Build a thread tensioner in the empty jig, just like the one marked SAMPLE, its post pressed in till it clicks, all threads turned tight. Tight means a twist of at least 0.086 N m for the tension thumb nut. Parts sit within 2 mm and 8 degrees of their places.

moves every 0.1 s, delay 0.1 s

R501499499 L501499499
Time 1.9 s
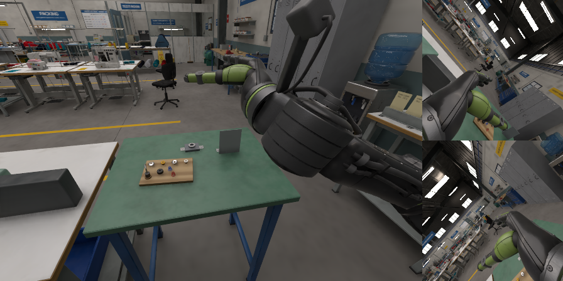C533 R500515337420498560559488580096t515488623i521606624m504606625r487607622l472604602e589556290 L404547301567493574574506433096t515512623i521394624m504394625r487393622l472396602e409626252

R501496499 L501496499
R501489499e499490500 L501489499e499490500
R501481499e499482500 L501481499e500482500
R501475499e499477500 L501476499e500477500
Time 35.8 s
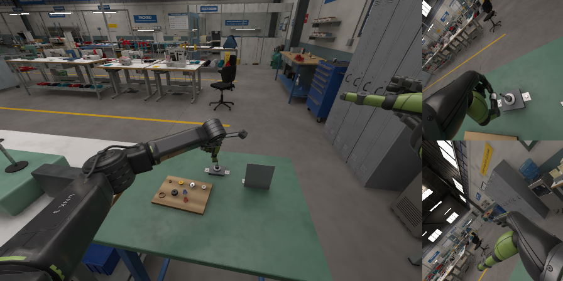C533 R571523326467498594594489533096t515488623i521606624m504606625r487607622l472604602e625563251 L502613391500600504510504401008t518469607i518438608m506455565r490459558l478459552e440570322

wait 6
L498499499
hold
hold
hold
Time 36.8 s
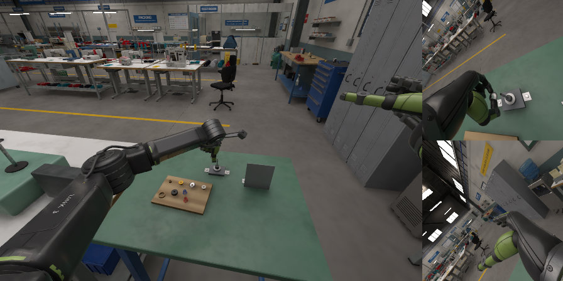C533 R571523326467498594594489533096t515488623i521606624m504606625r487607622l472604602e625563251 L501613391500600504510504401008t518469607i518438608m506455565r490459558l478459552e439570322

L500499499
L502499499
L504499500
L504500500
L504500500
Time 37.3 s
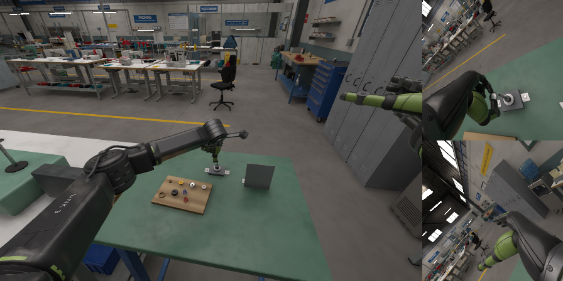C533 R571523326467498594594489533096t515488623i521606624m504606625r487607622l472604602e625563251 L503614391500600504510504401008t518469607i518438608m506455565r490459558l478459552e440570322

L504500500
L504499500
L504500500
L503500500
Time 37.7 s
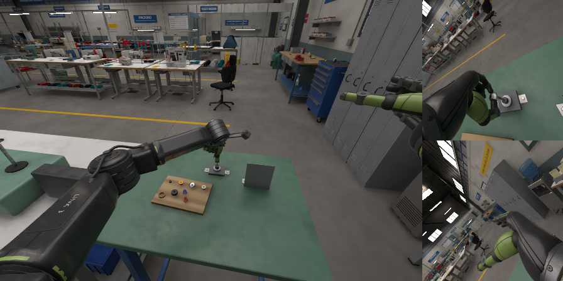C533 R571523326467498594594489533096t515488623i521606624m504606625r487607622l472604602e625563251 L505614391500600504510504401008t518469607i518438608m506455565r490459558l478459552e442570322

L501501499
L499502499
L499503499
L499503499
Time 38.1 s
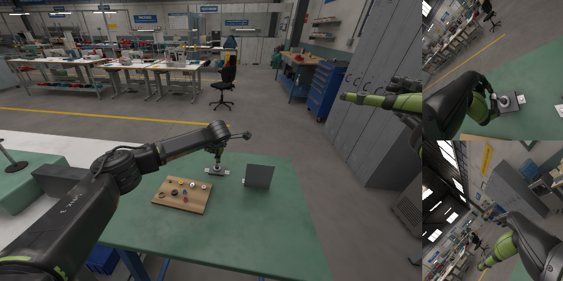C533 R571523326467498594594489533096t515488623i521606624m504606625r487607622l472604602e625563251 L506615392500600504510504401008t518469607i518438608m506455565r490459558l478459552e443570322

L499503499
L498503499
L498504499
L499505499
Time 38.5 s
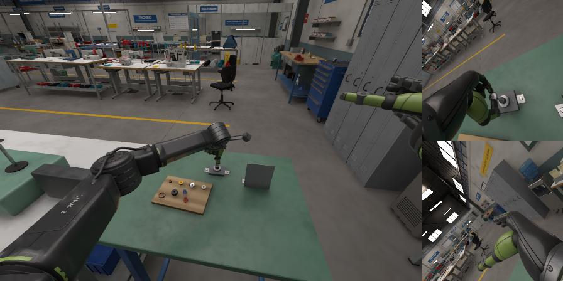C533 R571523326467498594594489533096t515488623i521606624m504606625r487607622l472604602e625563251 L506617392500600504510504401008t518470607i518438608m506455565r490459558l478459552e443571322

L499505499
L499504499
L499504499
L499505499
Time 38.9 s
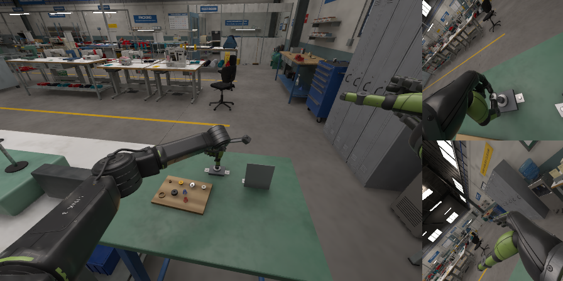C533 R571523326467498594594489533096t515488623i521606624m504606625r487607622l472604602e625563251 L506619392500600504510504401008t518470607i518438608m506455565r490459558l478459552e444572322

L499505499
L499504499
L499504499
L499505499
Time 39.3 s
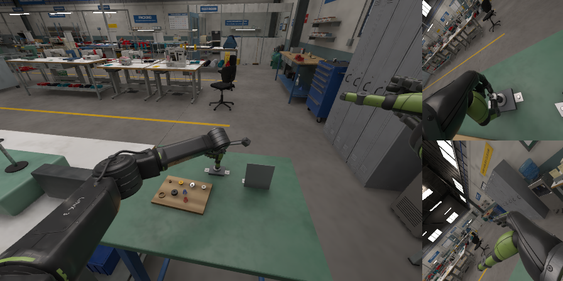C533 R571523326467498594594489533096t515488623i521606624m504606625r487607622l472604602e625563251 L506622392500600504510504401008t518469607i518438608m506455565r490459558l478459552e444573322

L499505499
L499504499
L499504499
L499504499
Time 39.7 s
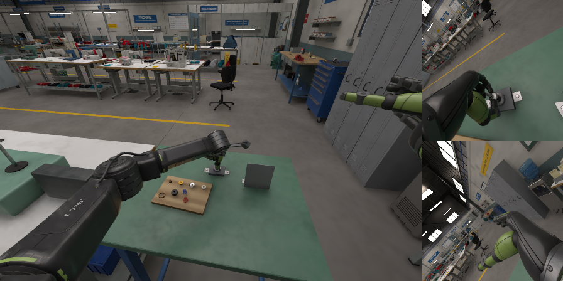C533 R571523326467498594594489533096t515488623i521606624m504606625r487607622l472604602e625563251 L506624392500600504510504401008t518469607i518438608m506455565r490459558l478459552e444574321

L499504499
L498503499
hold
L499500499
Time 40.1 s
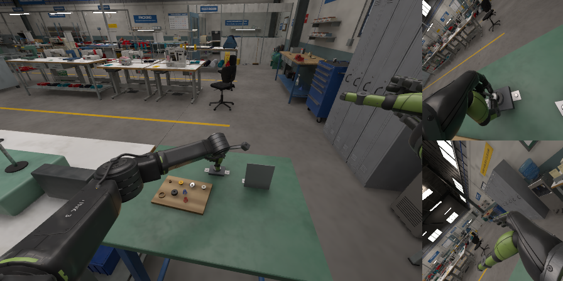C533 R571523326467498594594489533096t515488623i521606624m504606625r487607622l472604602e625563251 L506626392500600504510504401008t518470607i518438608m506455565r490459558l478459552e444575321

hold
hold
Lt499499499i500503499
Lt499500500i500501500
Lt500502500i500498500
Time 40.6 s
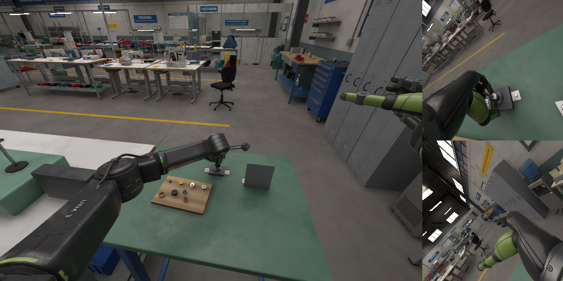C533 R571523326467498594594489533096t515488623i521606624m504606625r487607622l472604602e625563251 L506626392500600504510504401008t518470607i518438608m506455565r490459558l478459552e444575321

Lt500505502i500495500
Lt500511499i499488499m500501502r500500502l500500502
Lt499508499m500501505r500500503l500500503
Lt499504499i499494500m500500506r500500504l500500503
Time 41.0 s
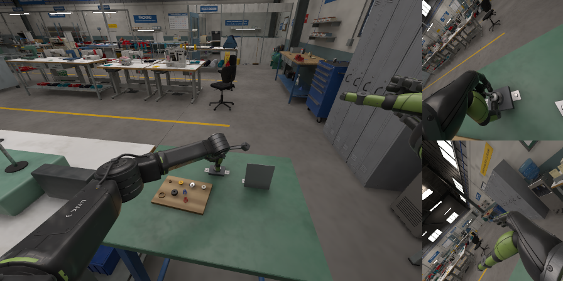C533 R571523326467498594594489533096t515488623i521606624m504606625r487607622l472604602e625563251 L506626392500600504510504401016t517475608i518433608m506456565r490459558l478459553e444575321

Li499499500m500500506r500500504l500500503
L498495499m500500504l501502503
L498489499m500500503r500500502l501502503
L497478499r500500502l501501503
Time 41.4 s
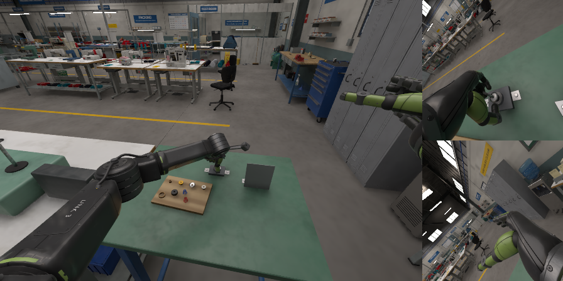C533 R571523326467498594594489533096t515488623i521606624m504606625r487607622l472604602e625563251 L506626392500600504510504401023t516479607i516427608m506456572r490459563l478460557e444575321

L497466499m500500501
L490462493r500501501
L481467483r500501501
L470478473
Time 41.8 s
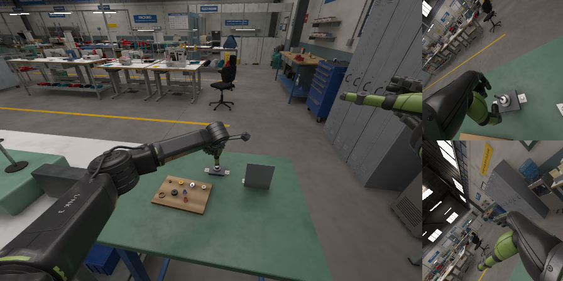C533 R572523326467498594594489533096t515488623i521606624m504606625r487607622l472604602e625563251 L504614391500600504510504401023t516479607i516427608m506456574r490459565l479461560e441569322

L463489466499500500500
L459501463
L460512464
L467520469
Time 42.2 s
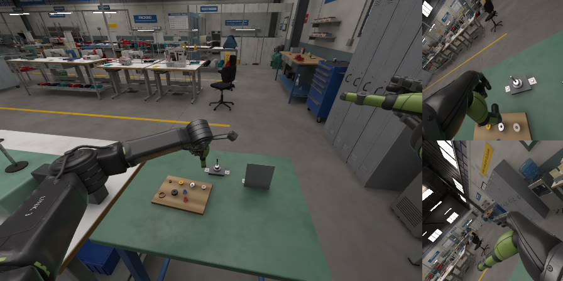C533 R571523326466498594594489533096t515488623i521606624m504606625r487607622l472604602e625563251 L490609378500600504510504401023t516479607i516427608m506456574r490460566l479461560e422568319

L476524476
L485524485
L492521492
L496515496
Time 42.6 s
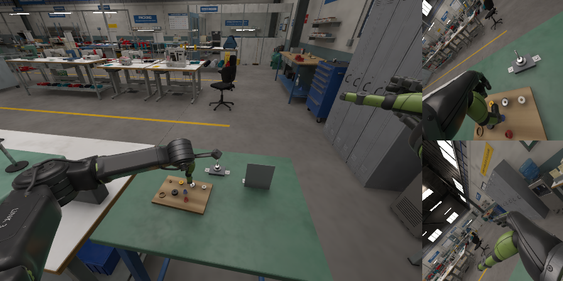C533 R572523326467498594594489533096t515488623i521606624m504606625r487607622l472604602e626564251 L479618368500600504510504401023t516479607i516427608m506456574r490460566l479461560e410572313

L498509497
L499504498
hold
hold
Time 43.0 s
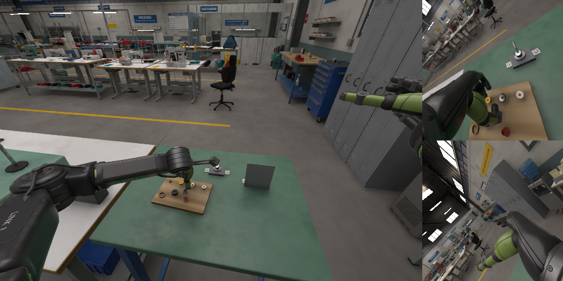C533 R571523326467499594594489533096t515488623i521606624m504606625r487607622l472604602e626564251 L478623367500600503510503401023t516479607i516427608m506456574r490460566l479461560e409574311

hold
L500499499
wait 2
L502504499t500499500i500501500
L505509499t500497499i500503499m500500499r500500499l500500499
L505513499t500499500i500501500m500500501r501500500
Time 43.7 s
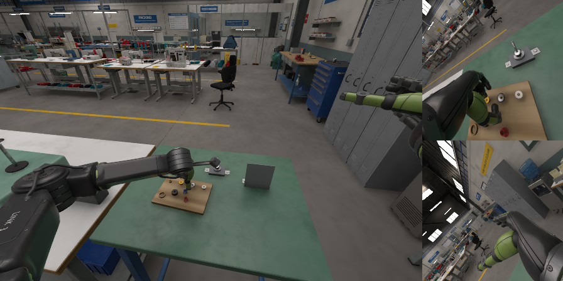C533 R571523326467498594594489533096t515488623i521606624m504606625r487607622l472604602e626563251 L479624367500600503510503401022t517479607i517427608m506456574r490460566l479461560e409574312

L504513499t500498499i500502499m500500499r500500499
L502510499t500500501i500500501m500500501r500500501
L501505499t500501500l500500501
L500502499t500501500i500499500
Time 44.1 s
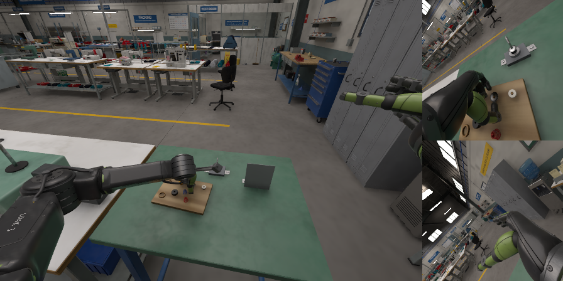C533 R571523326467499594594489533096t515488623i521606624m504606625r487607622l472604602e626563251 L480629367500600503510503401019t516477606i517429608m506456574r490460566l479461559e411577312

hold
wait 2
Lt501495500i501505500
hold
Li500505500
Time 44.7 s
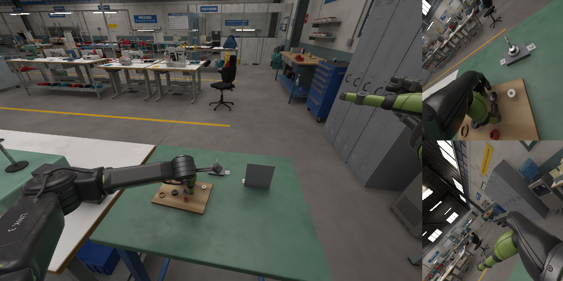C533 R571523326467498594594489533096t515488623i521606624m504606625r487607622l472604602e626563251 L481630367500600503510503401019t517477606i517429607m506456575r490460566l478461560e411577312

Li500505500
Lt500499500
Lt500498500i500505500
Lt500497500i500505500
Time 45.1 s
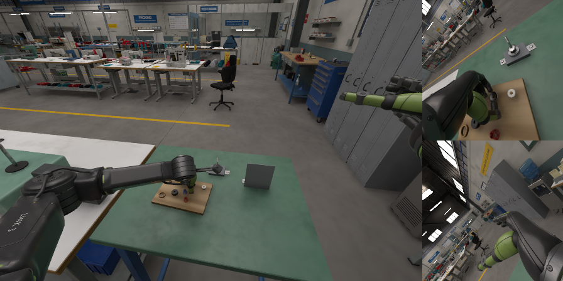C533 R571523326467498594594489533096t515488623i521606624m504606625r487607622l472604602e626563251 L480630367500600503510503401011t517472606i518436607m506456575r490460566l478461560e411577312

Lt500501500i500501500
Lt500498499i500502499m500500498r500500498l501500498
Lt500497498i500502498m500500497r500500497
Lt501496499i501504499m500500497r500500497l501500497
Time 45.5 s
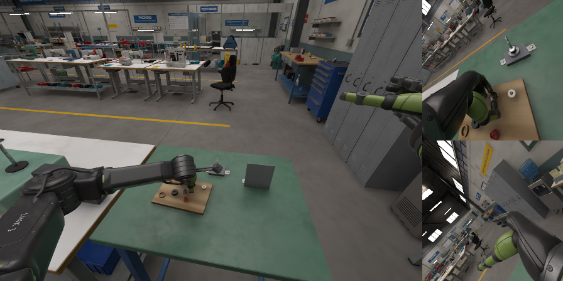C533 R571523326467498594594489533096t515488623i521606624m504606625r487607622l472604602e626563251 L480630367500600503510503401010t517472606i518438608m506456574r490460566l479461560e411577312

Lm500500497r500500497
Lm500500497r500500497l500500497
Lt500498499m500500497r500500497
Li500504498m500500497r500500497l500500498
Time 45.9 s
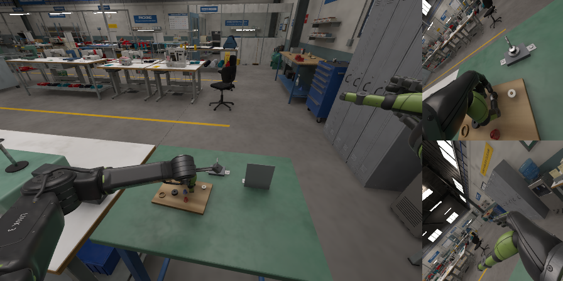C533 R571523326467498594594489533096t515488623i521606624m504606625r487607622l472604602e626564251 L480630367500600503510503401009t518470606i518437608m506456570r490460562l479461556e411577312

L500498499m500500497l500499498
L500493499
L500487500m500499497r500499498l500499498
L501481501
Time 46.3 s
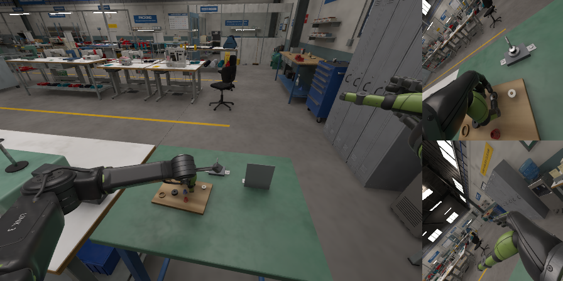C533 R572523326467499594594489533096t515488623i521606624m504606625r487607622l472604602e626564251 L481629367500600503510503401009t518470607i518437608m506456566r490460559l479460554e411576312

L505473505
L510463511t499498499r499498499
L518464520
L526474531
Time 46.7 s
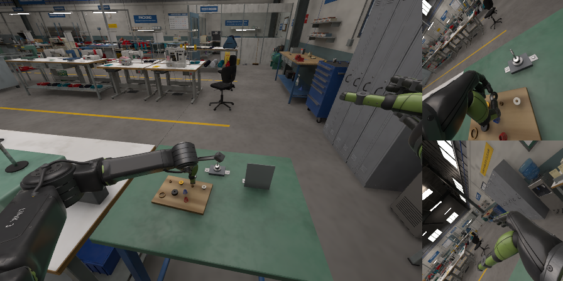C533 R571523326467498594594489533096t515488623i521606624m504606625r487607622l472604602e626563251 L483618369500600503510503401009t518470607i518437608m506455564r490459557l478459552e413572314

L531486538
L531494539
L527500532
L520504522
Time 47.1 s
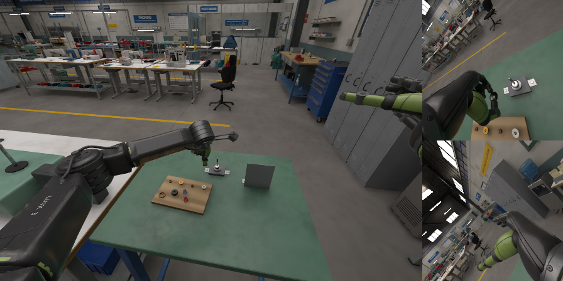C533 R572523326467499594594489533096t515488623i521606624m504606625r487607622l472604602e625563251 L495611385499600502510502401009t518470607i518437608m506455564r490458557l478459552e430568321

L512506512
L506506505
L502504501
hold
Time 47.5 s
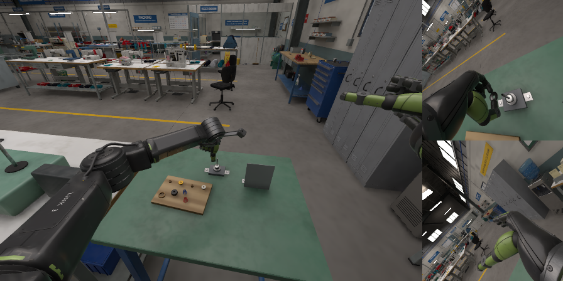C533 R571523325467498594594489533096t515488623i521606624m504606625r487607622l472604602e625563251 L501613391499600503510503401009t518470607i518437608m506455564r490458557l478459552e439568322

hold
hold
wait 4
L500499499
L502499499
